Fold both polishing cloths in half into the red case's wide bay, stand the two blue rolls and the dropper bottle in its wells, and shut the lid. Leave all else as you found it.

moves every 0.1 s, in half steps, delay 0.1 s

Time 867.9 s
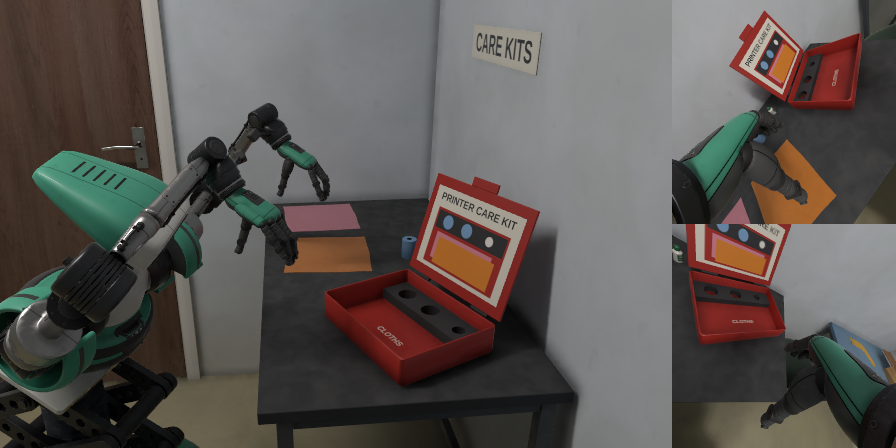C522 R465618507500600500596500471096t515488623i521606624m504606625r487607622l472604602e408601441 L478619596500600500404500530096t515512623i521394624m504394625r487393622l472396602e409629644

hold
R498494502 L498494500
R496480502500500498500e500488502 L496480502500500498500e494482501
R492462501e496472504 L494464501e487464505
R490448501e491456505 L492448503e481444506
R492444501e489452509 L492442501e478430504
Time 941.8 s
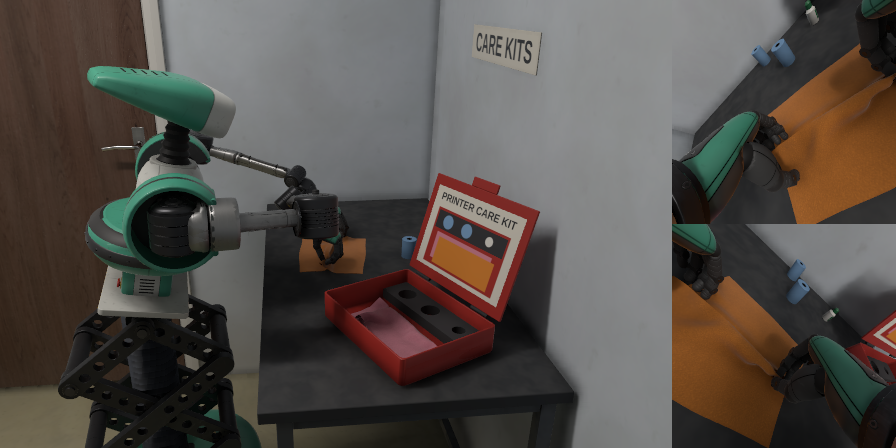C522 R494674615500600500599500512000t520537624i520552621m505546616r489542611l478545601e490608531 L494676661501600501400501507043t515481625i521423626m504423626r487425622l472425610e390608683

Lt503477497i500513498m500513496r500513496l500512499
Lt503474494i499513497m501512496r501512496l501512498
Lt502474493i499512496m501510496r501511496l502511498
Lt502475491i499512495m501510496r502510496l504510497
Lt503480492i499511496m500509497r502509497l504510496
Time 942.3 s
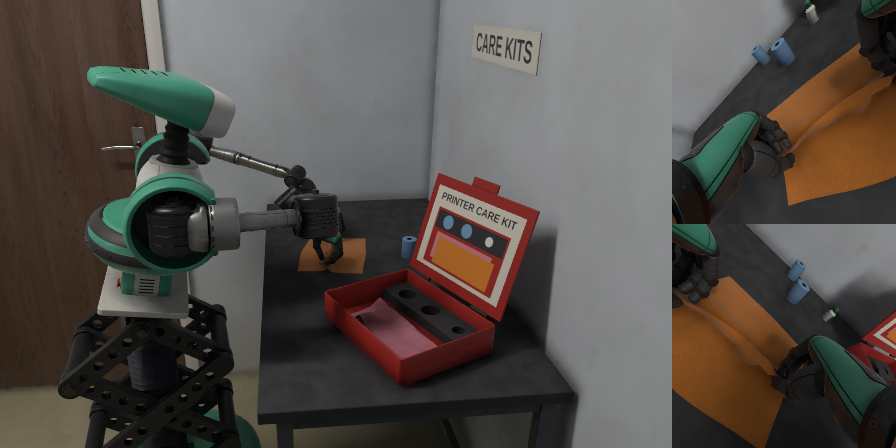C522 R494674615500600500599500512000t520537624i520552621m505546616r489542611l478545601e490608531 L494677661500600501400500507000t517457622i521442622m505443620r487445616l473444608e390608683

Lt503484494i499510497m500509497r501508497
Lt503490496m500509496r501508497l502505497
Lt502493497i499511496m501510495r501506497l502503497
Lt502494497i499512495
Lm500509495l501502498
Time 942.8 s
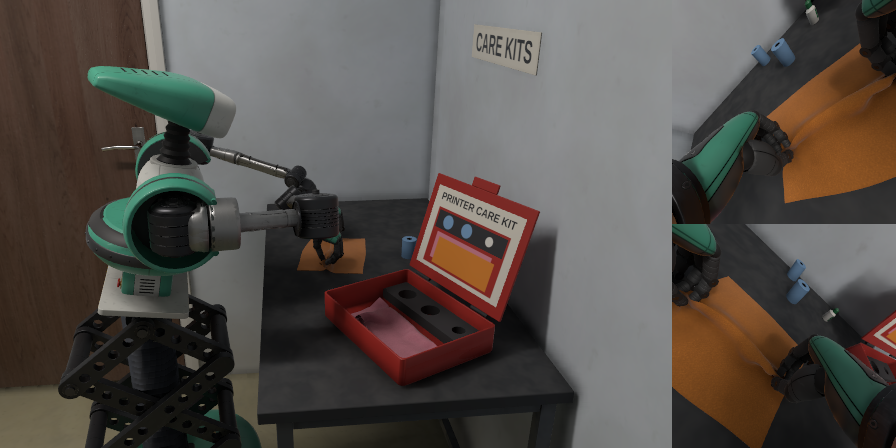C522 R494674615500600500599500512000t520537624i520552621m505546616r489542611l478545601e490608531 L495677661501600501400500507000t518457623i521442623m505449619r490457611l478454603e390608683

L496502500498500500500i500512495
L496494500
R500492500 L496486500
R500480500 L498474500
R500470500 L500466500i498511495
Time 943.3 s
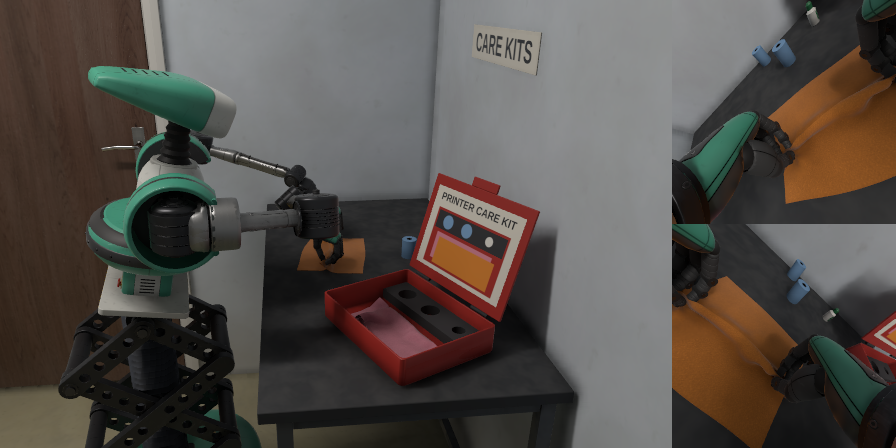C522 R494673615500600500599500512000t520537624i520552621m505546616r489542611l478545601e490607531 L494675661501600500400501507000t519459623i522444622m504453616r490459610l478455601e389607682

R500464500 L500462500
R500470500 L500470500
R500484500 L500484500
hold
hold
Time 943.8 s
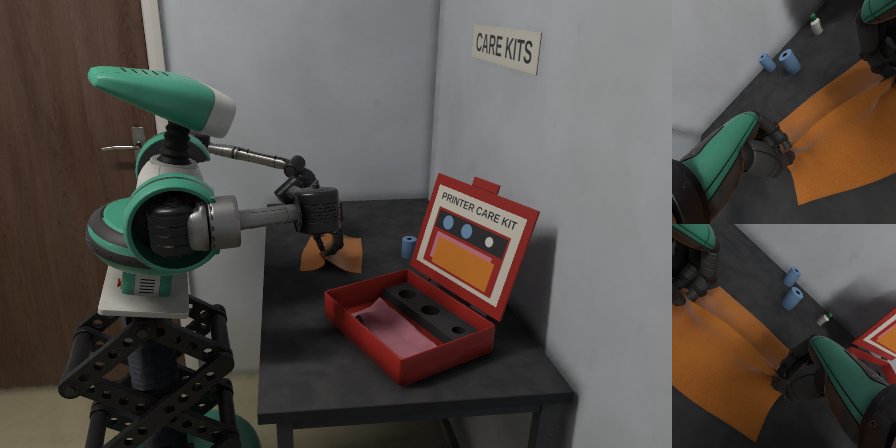C522 R494667615500600500599500512000t520537624i520552621m505546616r489542611l478545601e490604530 L494669661501600500400501507000t519459623i521444622m504454616r490459610l478455601e388606682

hold
hold
R500476498 L498474500
R500450498 L498446500
R500422500 L500418500
R498408500 L500404500
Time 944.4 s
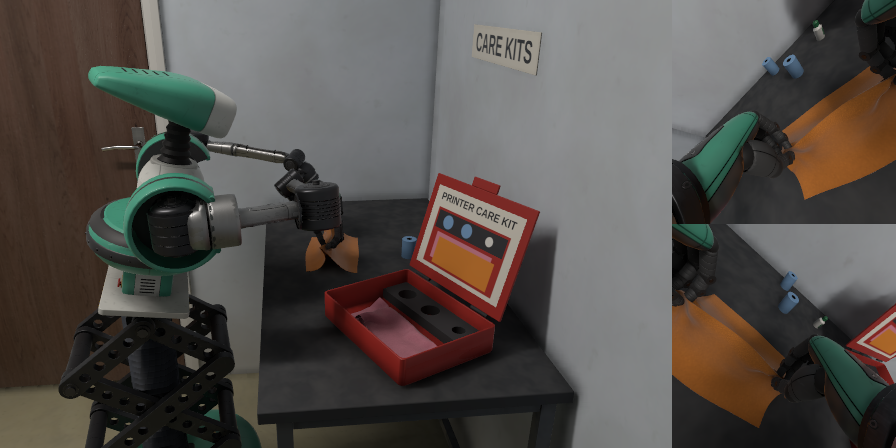C522 R494658615500600501599500512000t520537624i520552621m505546616r489542611l478545601e491600529 L494659661501600500400501507000t519459623i521444622m504454616r490459610l478455601e387605682

R498400500 L498396500
R500400498 L498396498
R501400494e497462494 L501396494
R504406482e500462482 L502400482
R511428451500496500500e505448448 L505422450498496500500
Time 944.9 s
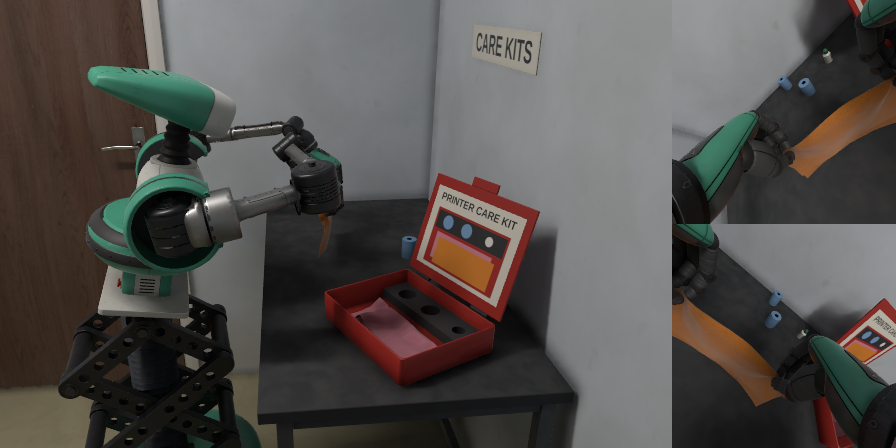C522 R494633614500600500599500512000t520537624i520552621m505546616r489542611l478545601e490589527 L494633660501600500400501507000t519459623i521444622m504454616r490459610l478455601e390602683

R520452418500494500500e515460411 L507452414498494502500
R525474394500492502500e517480389 L511474391500492502500
R526494384500492502500e517506375 L512492381500492502500
R528500384500492502500e507512372 L512498381500492500500e573488491
R526504384500492502500 L510502380500494500500
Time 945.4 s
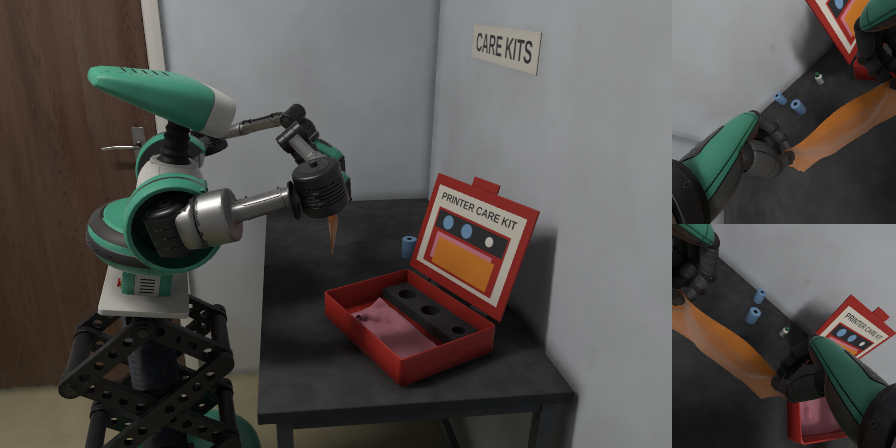C522 R500626588500600501598500518000t520537624i520552621m505545616r489542611l478545601e493585499 L497627634500600499400500500000t519459623i521444622m504454616r490459610l478455601e405600682

R526500386500492502500 L510498382498494500500
R526500384500492502500 L510500380498492500500
R526500384500492502500 L510498380498492500500e601482458
R526502384500492502500 L510498380500492500500
R526500386500492502500 L510498382500492500500
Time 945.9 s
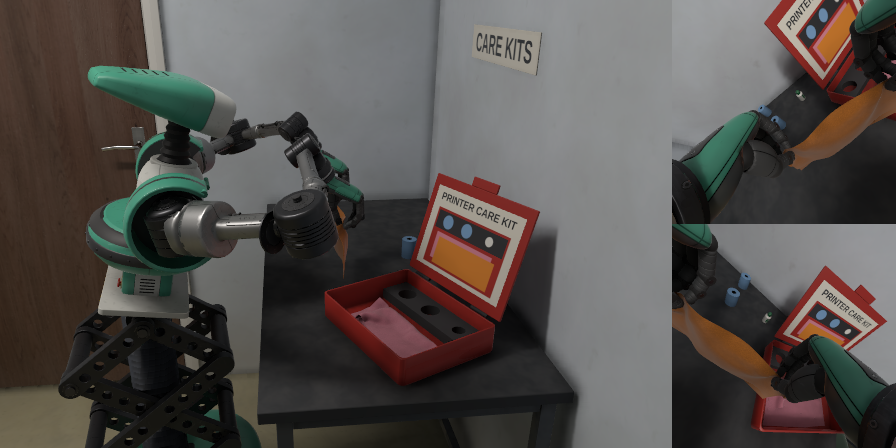C522 R507627559499600502597500525000t520537624i520552621m505545616r489542611l478545601e485591466 L499626603500600499400500493000t519459623i521444622m504454616r490459610l478455601e429597673

R526500386500492502500 L510500380498494502500i500511495
R526498386500492502500 L510498380498494500500e591478419
R526500384500492502500 L510498380498492500500i499511495e584476410
R526500384500492502500 L510498382498492500500e576480401
R526500384500492502500 L508500382498492500500e567482396
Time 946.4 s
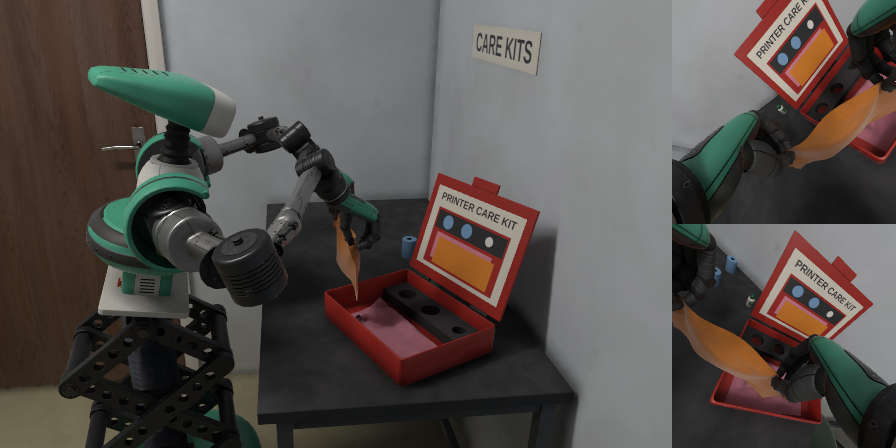C522 R514627529498600502595501533000t520537624i520552621m505545616r489542611l478545601e462598441 L502626572499600497401498487000t519459623i521445622m504454616r490459610l478455601e453592651

R526498386500492502500 L508500382500492500500e557482391
R525498388500492500500 L510498382498494500500e548484386
R525500390500492500500 L510500384498494500500e538490387
R525500396500492502500 L509500392498494500500e525486394
R521498416500494500500 L507498414498494500500e511476415
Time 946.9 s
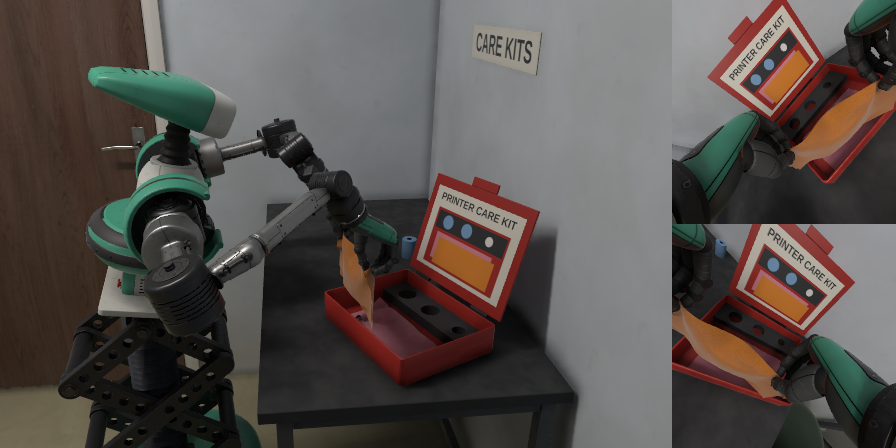C522 R521627500497600502592502539000t520537624i520552621m505545616r489542611l478545601e442602432 L504626542498600497402497480000t519459623i521445622m504454616r490459610l478455601e464588622

R512500441500496500500 L504498440e502474438
R505500470 L501500470e499484472
L501500492e499492490
R502498500498500500500
hold
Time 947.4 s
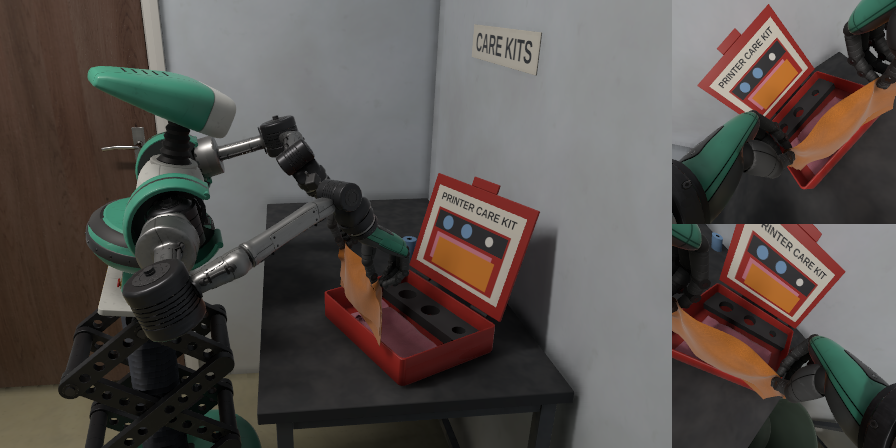C522 R522627492497600502591502541000t520537624i520552621m505545616r489542611l478545601e438602431 L505626534498600496402497479000t519459623i521445622m504454616r490459610l478455601e464584614

hold
hold
hold
B498498502
B491493508
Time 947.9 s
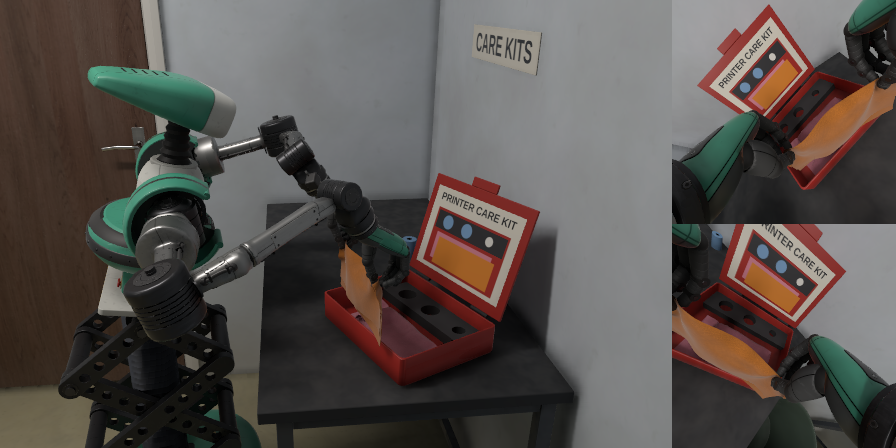C522 R522627492496600501591503541000t520537624i520552621m505545616r489542611l478545601e438602431 L505626534498600496402497479000t519459623i521445622m504454616r490459610l478455601e464584614

B482486516
B473480524
B469475528
B468474529
B472477526
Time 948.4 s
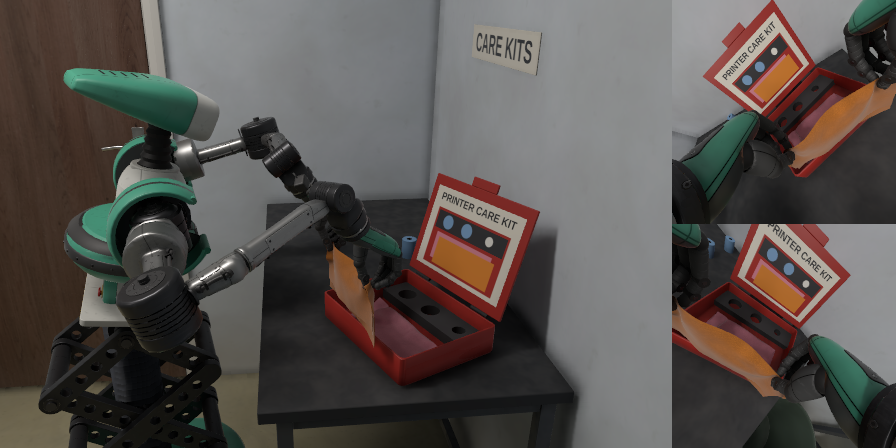C522 R517626489497600501587502548000t520537624i520552621m505545616r489542611l478545601e438602421 L496626530499600496404498471000t519459623i521445622m504454616r490459610l478455601e449584607

B478484520
L504500504500498500500 B488491511
hold
hold
hold
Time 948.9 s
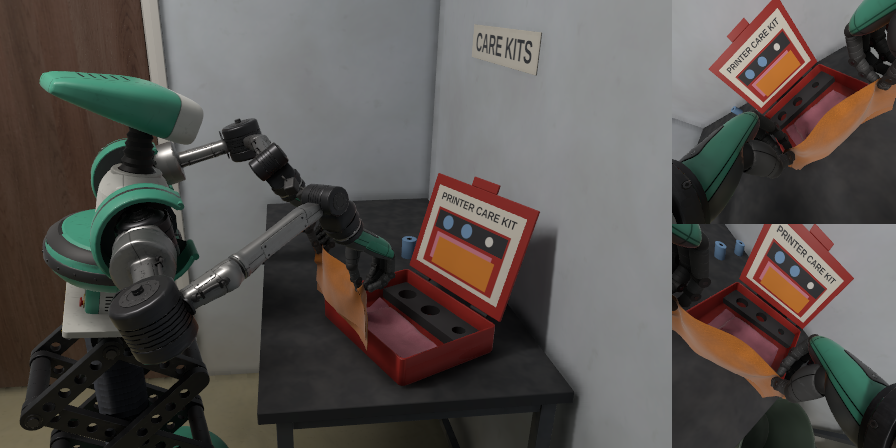C522 R515627488496600501586503552000t520537624i520552621m505545616r489542611l478545601e438602418 L493626528499600496406498467000t519459623i521445622m504454616r490459610l478455601e442584603

hold
L496498498
R498498500
hold
hold
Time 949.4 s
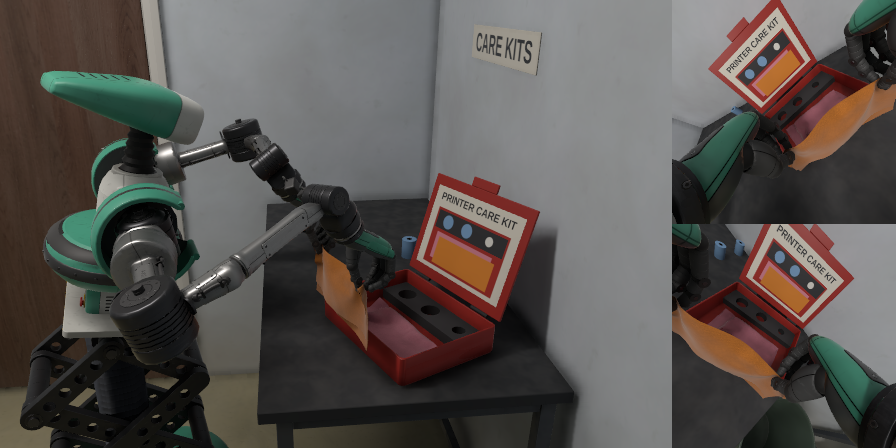C522 R515627488496600501586503552000t520537624i520552621m505545616r489542611l478545601e438602417 L492626528499600496406498467000t519459623i521445622m504454616r490459610l478455601e442584603

hold
hold
hold
hold
hold
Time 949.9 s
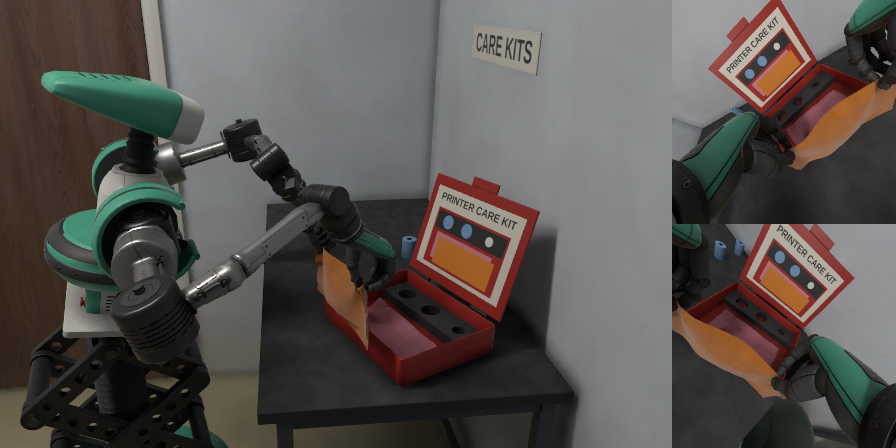C522 R515627488496600501586503552000t520537624i520552621m505545616r489542611l478545601e438602417 L492626528499600496406498467000t519459623i521445622m504454616r490459610l478455601e442584603

hold
hold
hold
hold
hold
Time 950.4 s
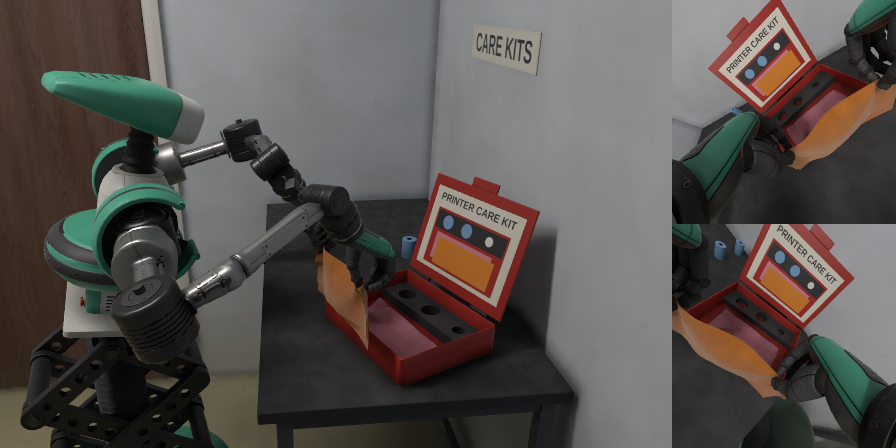C522 R515627488496600501586503552000t520537624i520552621m505545616r489542611l478545601e438602418 L492626528499600496406498467000t519459623i521445622m504454616r490459610l478455601e442584603

hold
hold
hold
hold
R508518505 L508518505e500500502
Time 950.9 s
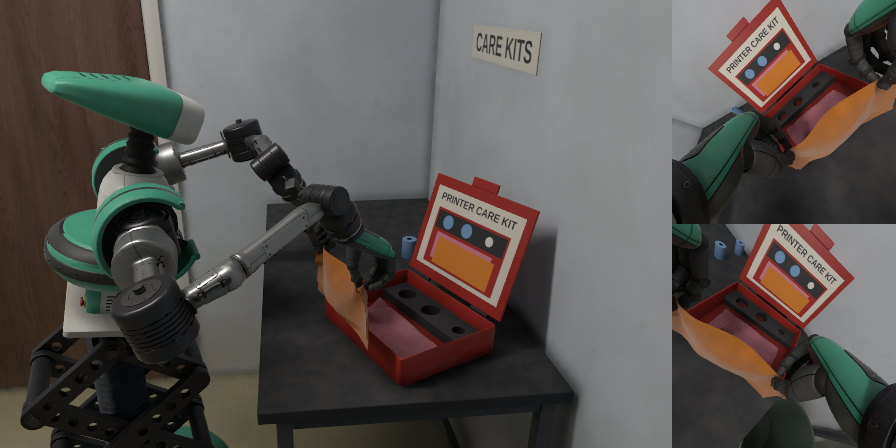C522 R515627488496600501586503552000t520537624i520552621m505545616r489542611l478545601e438602418 L492626528499600496406498467000t519459623i521445622m504454616r490459610l478455601e442584603

R517536508 L517538508e500502504
R525552513 L525552511
R529554515500498500500 L529556513
R530554517 L532554517
R532548517500500500500 L534550520500500502500
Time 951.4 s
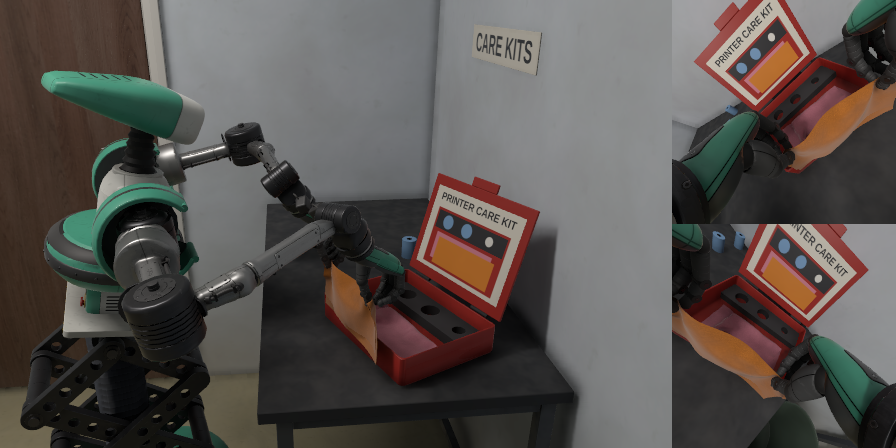C522 R521639491496600501585503553000t520537624i520552621m505545616r489542611l478545601e443602419 L499639531498600496406497467000t519459623i521445622m504454616r490459610l478455601e443588604

R536544520 L536544522
R538542522500500500500 L538542522
R540542522498500502500 L540542524500500500500
R540542522 L540542522498500502500e504546504
R540540522 L540542522i499511495e504556504
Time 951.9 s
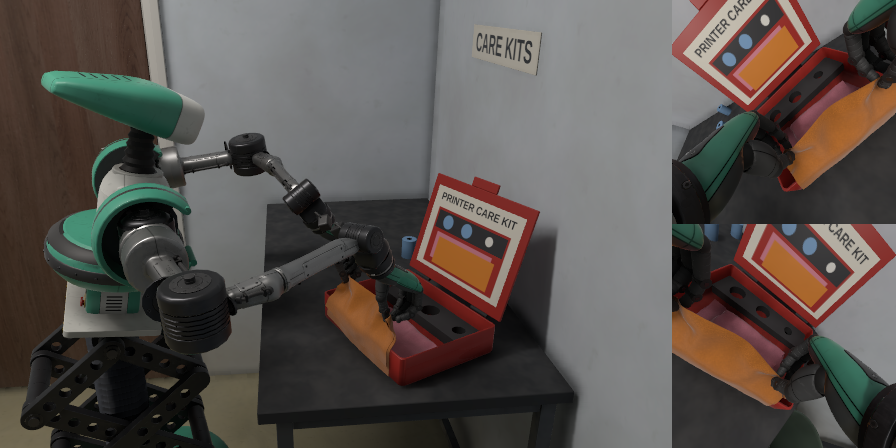C522 R531650497494600500585505552000t520537624i520552621m505545616r489542611l478545601e453603424 L509650536497600496406495467000t519459623i521445622m504454616r490459610l478455601e444596605

R540540524500500500500 L540540524
R538540522 L538538524500500500500
R536536522500500500500 L538534522500500502500
R532530517498500502500 L534528520
R528526517 L530522517498500502500
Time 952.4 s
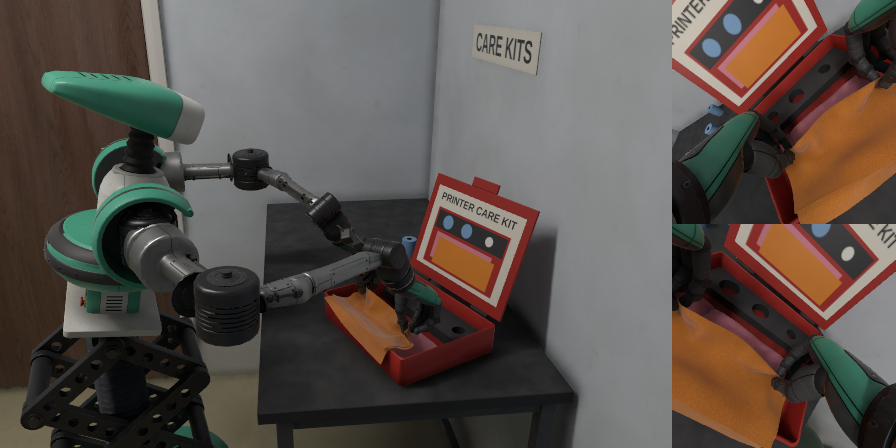C522 R541660502492600499585507553000t520537624i520552621m505545616r489542611l478545601e462605431 L518660542495600495406493467000t519459623i521445622m504454616r490459610l478455601e445604604

R526524517500500502500 L528520517498500502500
R524524517500500502500 L526520517498500502500
R527524515498500502500 L529518515498500502500
R527522515498500502500 L529518515
R527522515e523502527 L529518515500500502500
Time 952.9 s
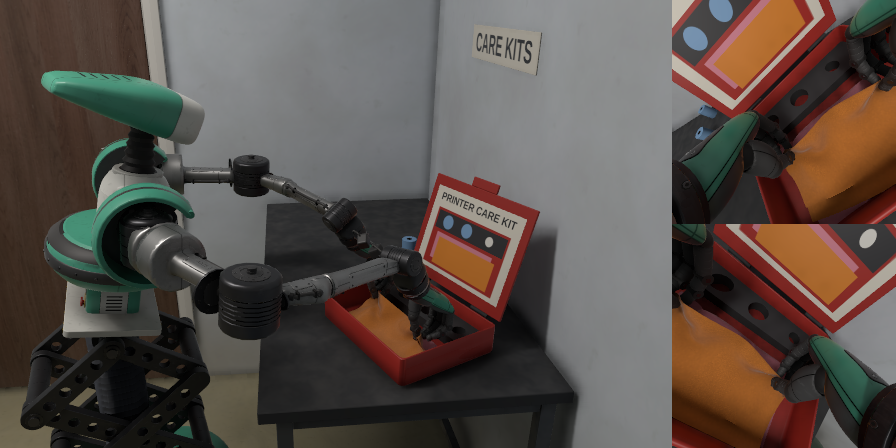C522 R548666506490599498585510553000t520537624i520552621m505545616r489542611l478545601e469607438 L526665546492599493406491467000t519459623i521445622m504454616r490459610l478455601e445608601

R523520512500500502500e520500524 L525516515500500502500
R515512508 L515508510
hold
hold
hold
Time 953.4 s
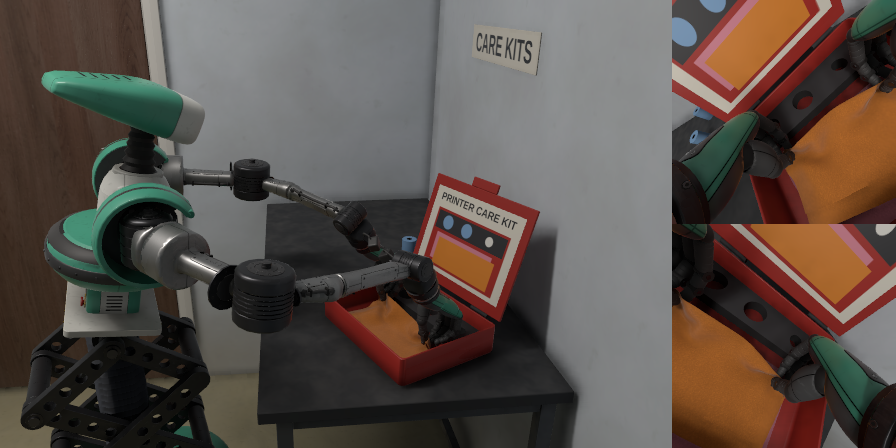C522 R551669508489599498584511553000t520537624i520552621m505545616r489542611l478545601e472607442 L529667548491599493406490467000t519459623i521445622m504454616r490459610l478455601e445609599

R500496500t494495500i501511505m499518510r499517509l496515507 L500498500t496509501i500493504m500486508r499482509l495484506
R500494500t493487499i502520505m498526511r498524510l496519508 L500496500t495518501i500485504m500478510r498477510l496481507
R496482500500500498500t493479499i502528504m497533509r499526508l496524506 L494484497t495526500i500476503m500473508r498478507l496480506
R490466497500500496500t498480500i501520501m499519501r500521503l499519502 L488470495500500498500t499520500i500481500m501478502r499481504l498479503
R485448492500502496500t501484501i500514500m501514499r500519501l499521501 L485454492500500496500t501516500i500485499m500482500r500480503l498478501
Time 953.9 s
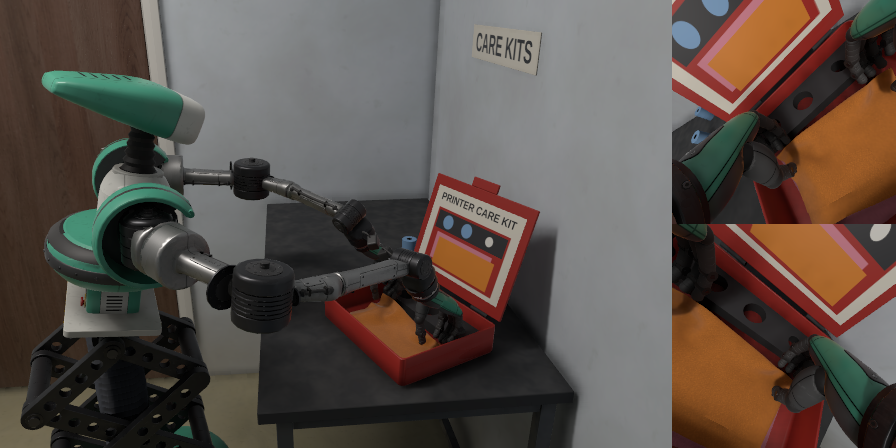C522 R551666508490600498585509553044t513518624i522578626m503578627r488572622l473571609e471606440 L529664548492599493406490467044t514483624i521423626m504425626r488432620l473430610e445608600

R483440492502502496500t502486501i499511500m501512499r500514501l500518500 L483446490503500494500t501513500i500488499m500485499r500478501l500481500e499468514
R485436492503500494500r500512500 L481442490503500494500m500491500r500486500l501489499
R485438492503500494500 L483444490503498494500r500492499
R487446493i500501499l500503499 L485452492l500497499
R490460495500500498500 L489466493502500498500r500499500
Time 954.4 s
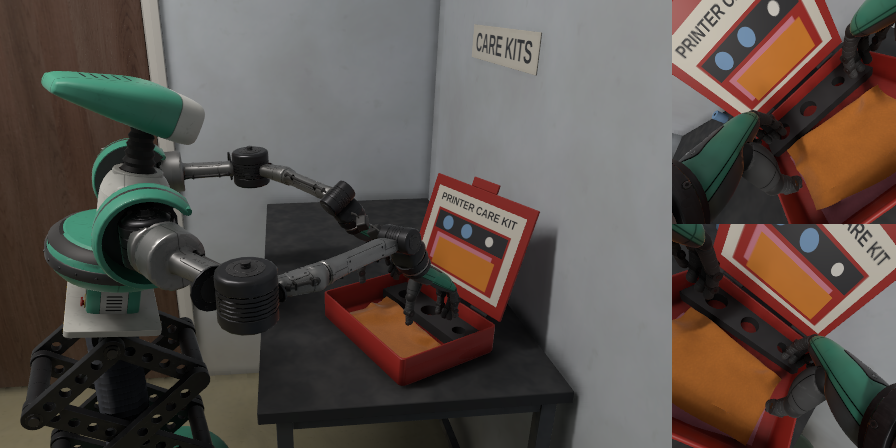C522 R547651506495600500585504552070t515505625i521589626m504589626r488590622l473590609e466603435 L524651545497600495406495466070t515496624i521411625m504411625r488410621l473410609e445601603

R494478497 L494480497i500499501
hold
R500500500
hold
hold
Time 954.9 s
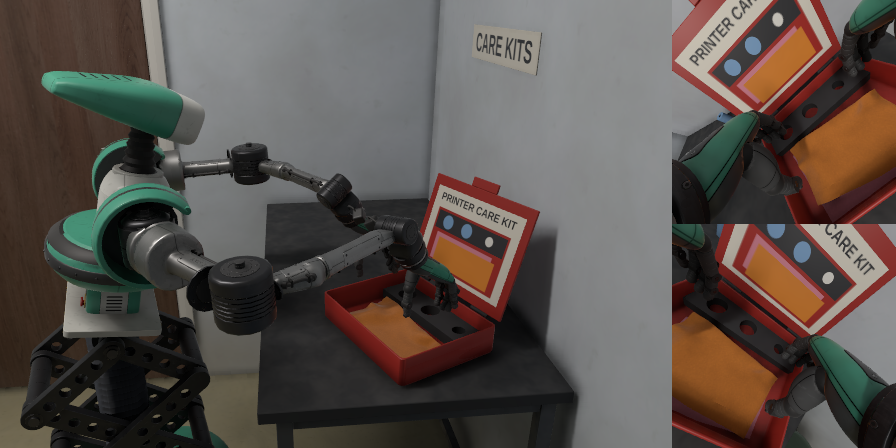C522 R546648505495600500585504552070t515504625i521589625m504590626r488590622l472592608e466603435 L524648545497600496406496466070t515496624i521410626m504411625r488410622l472408608e445599603

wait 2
Lt500504501i501495500m500497500r500507499l500502501
Lt500510500i501492500m501491500r500531489l502518503
Lt500513499i502487499m502486500r502547466l506545491
Lt500511498i502492499m502487499r502537451l507550465
Li501494499m501492500r502516459l504528453
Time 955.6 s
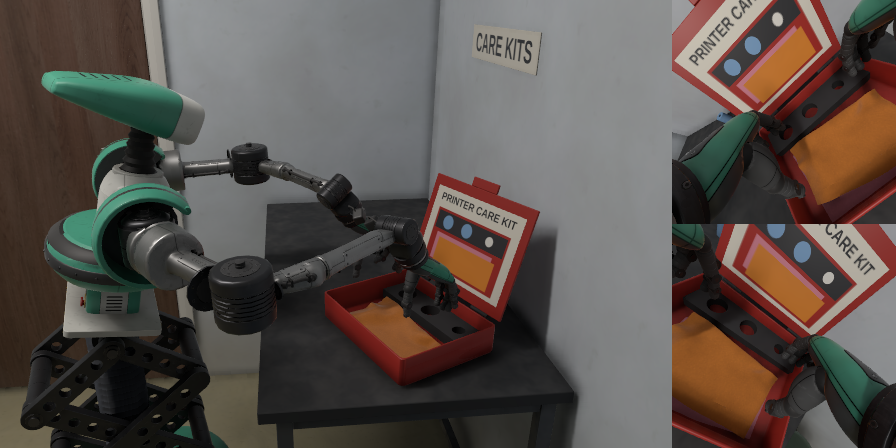C522 R546648505495600500585504552070t515504625i521589625m504590626r488590622l472592608e466603435 L524648545497600496406496466096t515509624i523397625m506397625r489458587l478456597e445599603

Li501497499
Lm500499500l500499487
Ll501501496
R498498498 L500500502500502500500t500491502i500506501m500503500l500500496
R490496483500506498500 L496498518502508500500t500485502i500512501m500508500
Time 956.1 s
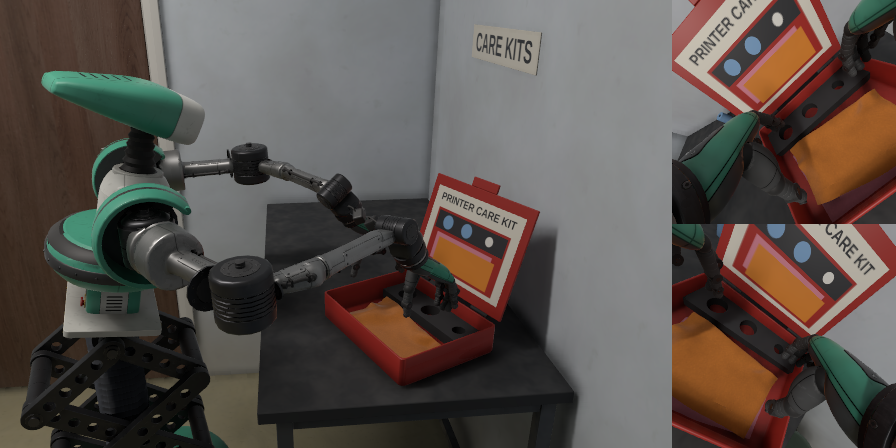C522 R546648505495600500585504552070t515504625i521589625m504590626r488590622l472592608e466603435 L524648545497600496406496467096t515510623i524396625m506395625r490460566l479462562e445599603

R477492466500512496500 L494496538504514498500t500484501i500514501m500512500l500499498
R463486444501520494500 L492492559506524499500t500488500i500512500m500512500e481492564
R453482429501526494500 L491490573508532499500t500496500i500505500m500512500e474490576
R448480416501528494500 L491490584510534499500t500496500i500504500m500505500e468494579
R446480414501528492500 L491490586510536497500i500504500m500505500e464498577
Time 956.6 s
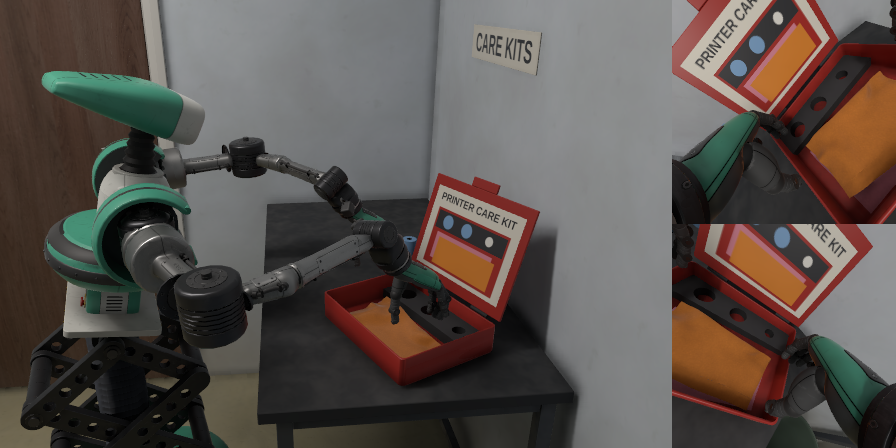C522 R537645490501600501593499536070t515504625i521589625m504590626r488590622l472592608e451602423 L522647560498600503401499488066t515493625i524412626m506412625r490460566l479461560e440598619

R447480412501530492500 L489490587510536499500t500496500i500501500m500501500e458500576
R446480414501530494500 L489490587510536499500t501489499i500504500m500505499r500499498l500500498e457500570
R448482418500530496500 L487492587510536499500t500499500i500501500m500501500r500499500l501500500e455502564
R453484425500526496500e420510478 L487492587510532499500t500503500m500501500r500500501e454502560
R464488440500520496500e435512487 L481494593506514501500r500500501l500500501e452500555
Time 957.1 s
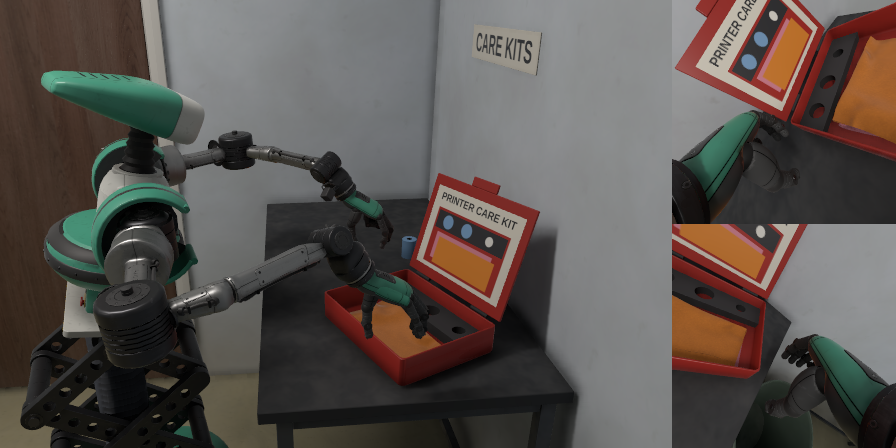C522 R524640469508600501599492510070t515504625i521589625m504590626r488590622l472592608e428603415 L519645583503599512402500519057t515488624i524416626m506415625r490460566l479461559e428598637

R474492459500514498500 L474496598504494500500e448500553
R486494478500508498500 L467498605502476500500e447498549
L463500607502466500500e445498545
L461502607502462502500e446498541
L461502607502462502500e448498535
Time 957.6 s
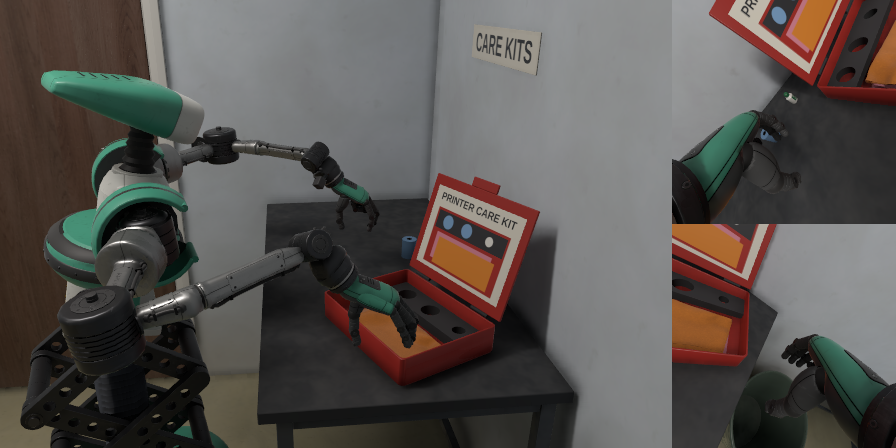C522 R520639463509600501599491503070t515504625i521589625m504590626r488590622l472592608e421604414 L511644610500599514400500500060t515490624i524416625m506415625r490460566l478461560e414598649

L463502607502462500500e451502531
L461500607502462500500e449500529
L459502606502462502500e451500525
L461500607502462502500e454500521
L461502609502462500500e456500518
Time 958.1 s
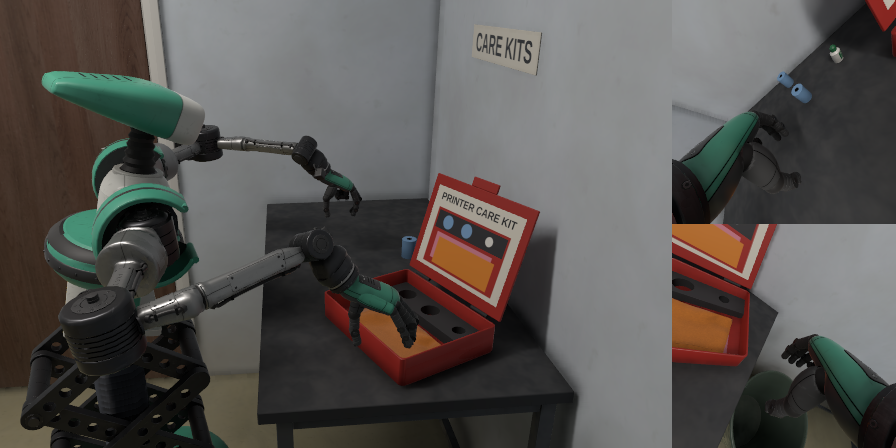C522 R520639463509600501600491504070t515504625i521589625m504590626r488590622l472592608e422605414 L501645638495599514406500467060t515490624i524416625m506415625r490460566l478461560e401598657

L461502609502462500500
L461500607502462500500
L461502605502464502500
L461502603502464502500
L464502597502466500500
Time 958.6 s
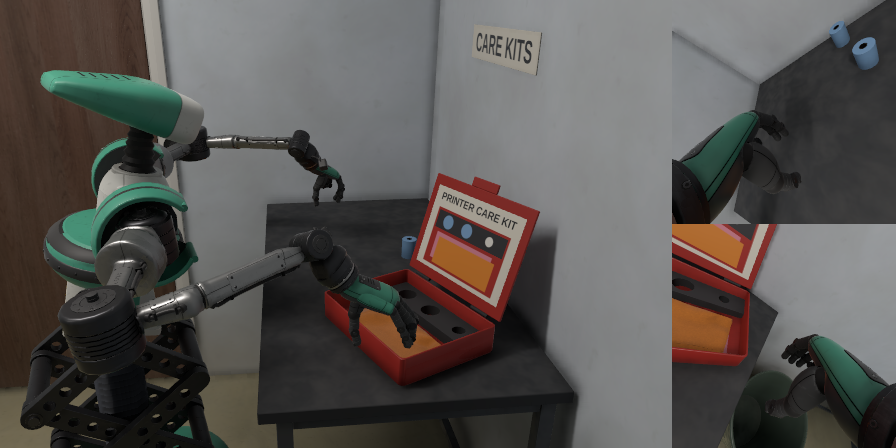C522 R520639463509600501600491504070t515504625i521589625m504590626r488590622l472592608e422604414 L491645665489599513422499438060t515490624i524416625m506415625r490460566l478461560e392599660

L472500576502472500500e483496504
L480500554500480500500
L489498527
L495498510
L498500500502500500500
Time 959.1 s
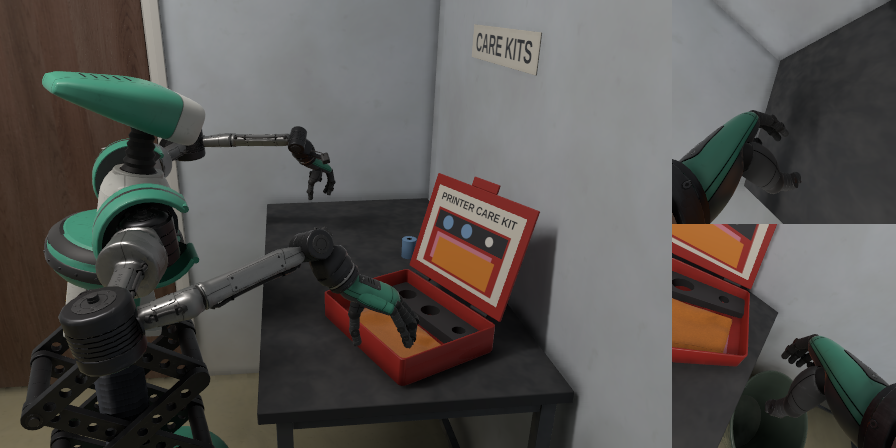C522 R521639463509600501600491504070t515504625i521589625m504590626r488590622l472592608e422605414 L486646677488599511432500427060t515490624i524416625m506415625r490460566l478461560e389599661

L500500500
hold
hold
hold
B501501496
B504504486
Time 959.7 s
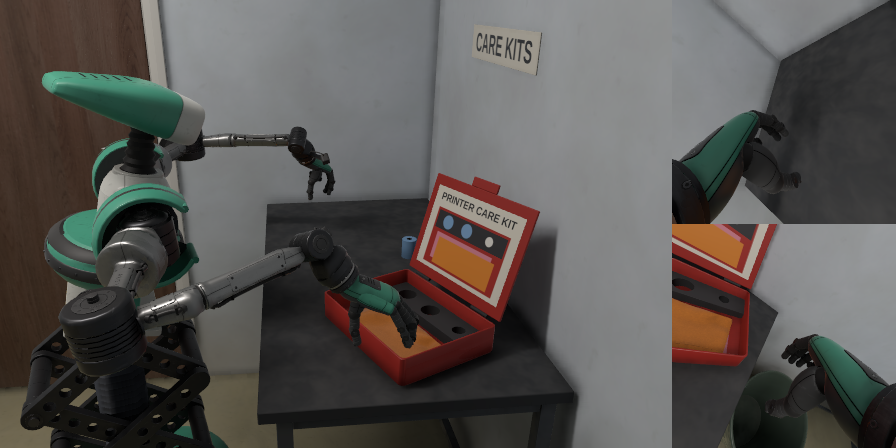C522 R520639463509600501600491503070t515504625i521589625m504590626r488590622l472592608e421605414 L487646677488599512432500427060t515490624i524416625m506415625r490460566l478461560e390599661

B508508470
B513512455
B517515442
B520517433
B521518427
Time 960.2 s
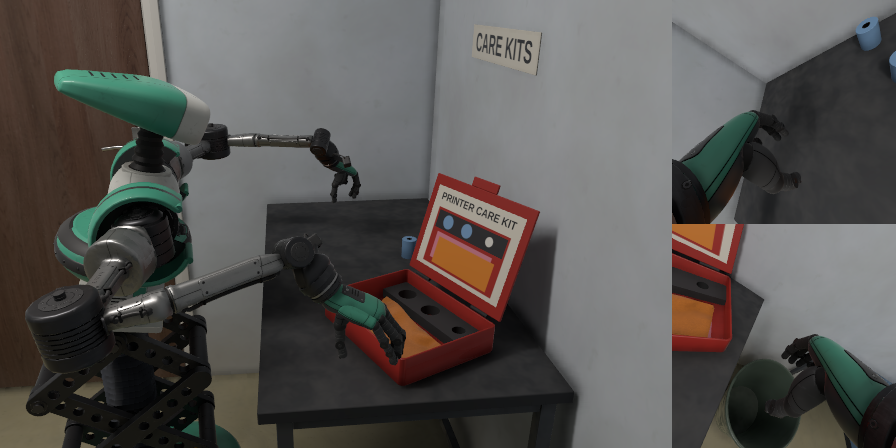C522 R511639448509600499599491487070t515504625i521589625m504590626r488590622l472592608e405605416 L514646665490599514420500440060t515490624i524416625m506415625r490460566l478461560e416599665

B522519425
B521518427
B519517433
B516514444
B513512457
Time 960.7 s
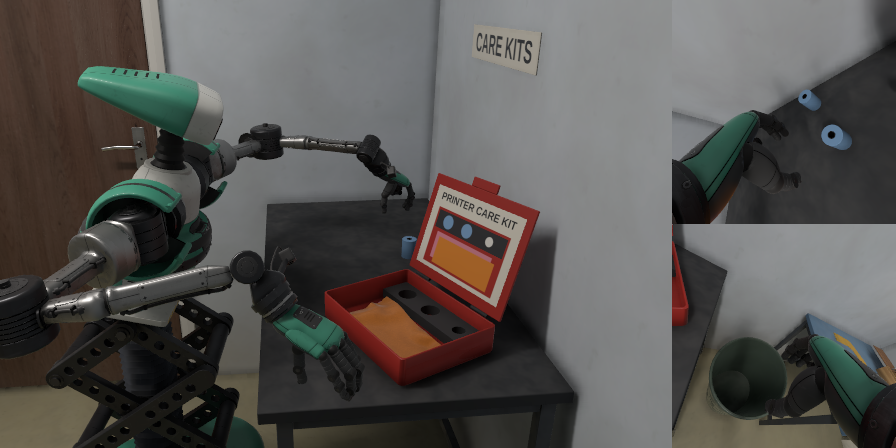C522 R494639430509600497592491463070t515504625i521589625m504590626r488590622l472592608e383605425 L549646640493599516408500461060t515490624i524416625m506415625r490460566l478461560e454599663

B508507472
hold
hold
hold
hold
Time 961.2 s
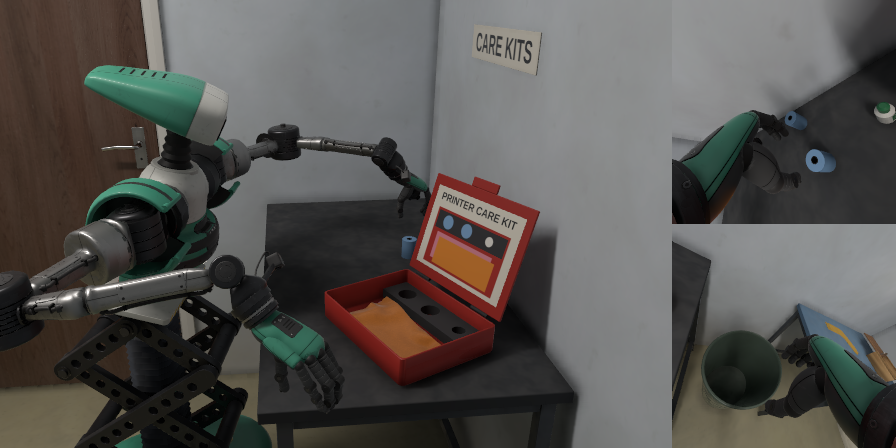C522 R489639426509600497590491458070t515504625i521589625m504590626r488590622l472592608e379605427 L555645633494599516406500465060t515490624i524416625m506415625r490460566l478461560e462599662

hold
L502524496
L503544492
L503554488500502500500
L505548490500502500500
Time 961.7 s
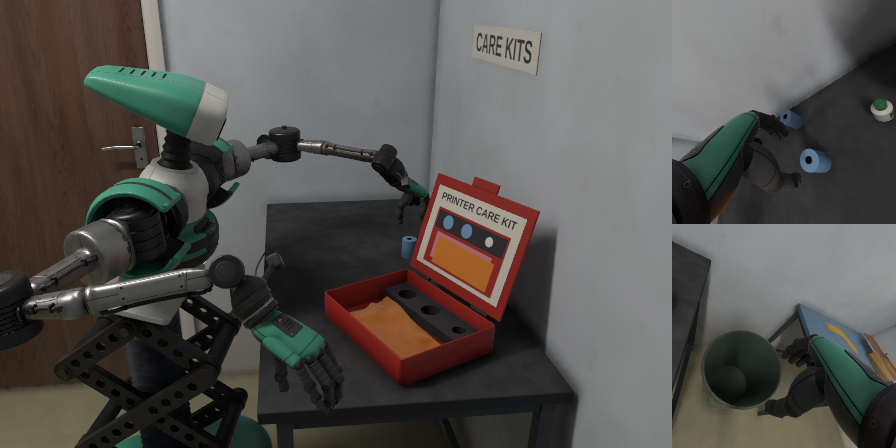C522 R490639426509600496591491459070t515504625i521589625m504590626r488590622l472592608e379605427 L556653632494599516406500466060t515490624i524416625m506415625r490460566l478461560e462602661

L503530494
hold
hold
hold
hold
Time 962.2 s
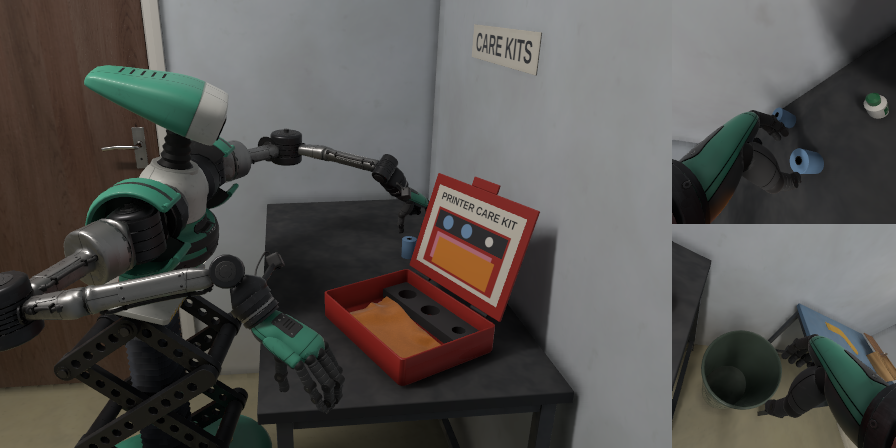C522 R490639426509600496591491459070t515504625i521589625m504590626r488590622l472592608e379605427 L556657631494599516406500466060t515490624i524416625m506415625r490460566l478461560e463603661

hold
L502498498
hold
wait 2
L495514508
L493530511
